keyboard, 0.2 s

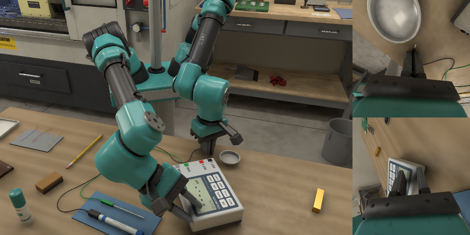R 33 502 413, 75 64 -16, -61 59 -53, 26. L 97 548 679, -1 100 2, -87 0 -49, 4. Camera 1411, 0 54 84, 100 -1 0

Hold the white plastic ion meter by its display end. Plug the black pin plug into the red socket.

R> x1
